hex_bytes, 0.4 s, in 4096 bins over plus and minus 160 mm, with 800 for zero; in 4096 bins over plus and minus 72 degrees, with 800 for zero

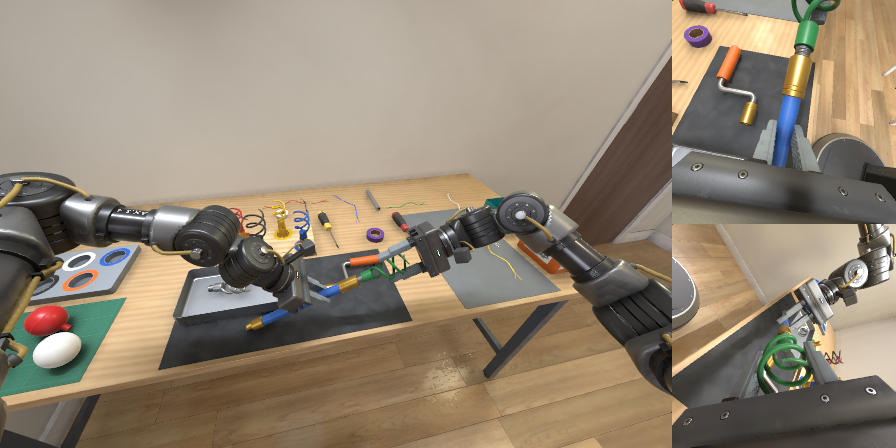R 117 410 373, -89 43 -15, -46 -87 19, 54. L -32 481 351, 61 76 22, 21 11 -97, 21. Base. Camera 581, 0 61 79, 100 0 0

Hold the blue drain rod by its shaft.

8077FB80B8068057D65E0800800800800800800EE5800800800
